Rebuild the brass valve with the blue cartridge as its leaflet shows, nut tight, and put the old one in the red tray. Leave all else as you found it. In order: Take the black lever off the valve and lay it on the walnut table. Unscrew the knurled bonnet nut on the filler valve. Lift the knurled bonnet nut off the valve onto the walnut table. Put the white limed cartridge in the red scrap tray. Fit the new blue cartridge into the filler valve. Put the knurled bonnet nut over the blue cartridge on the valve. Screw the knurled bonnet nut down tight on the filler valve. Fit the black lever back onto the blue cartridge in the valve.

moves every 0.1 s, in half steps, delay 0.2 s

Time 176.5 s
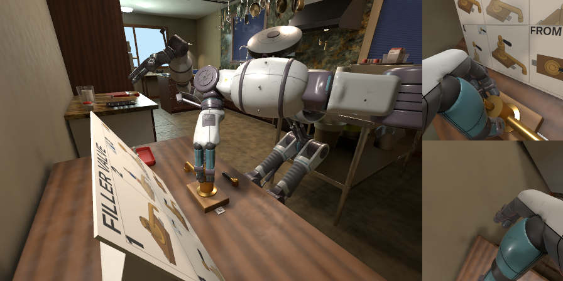C523 R417512486476537410420544540119t521486652i530630654m506630655e458560605 L494572366501600500509500600036t522470653i534414655m509414654e601519343

L502500499502604503500t503465488m499516494e608532500
L502500499504598502500t503467489i497518495m499515495
L502500499504592502500t502469490i498517496m500514495
L502500499504586502500t502471491i498516496m500513496
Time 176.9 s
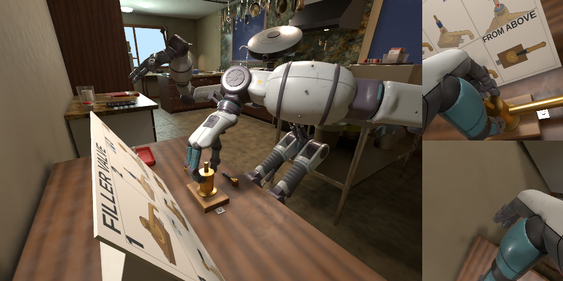C523 R418512486476537410420544540119t521486652i530630654m506630655e458560605 L495571366501600499575499566035t522469653i534414654m508414654e622525342

L500500500504584502500t502473492i498515496m500512496
L499500498504582502500t502475492i498514496m500511496
Re499500498 L499500498504580502500t501476493e494502499
L499500498503580501500t501477494i498513497m500510497
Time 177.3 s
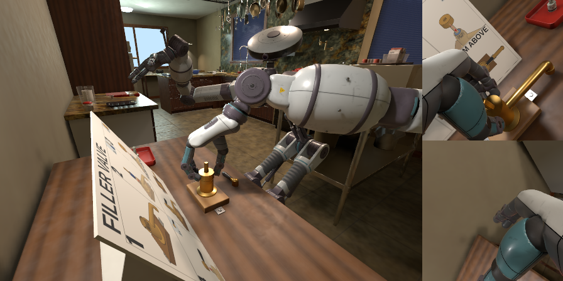C523 R418512486476537410420544540119t521486652i530630654m506630655e458560605 L495571366501600499599499510035t522469653i534414655m508414654e632529343

L500500500502582499500t501475493i498513497m500511497
L500500500503586498500t502472492i498515496m500512496
L499500498503592498500e431498493
L497498499502598499500
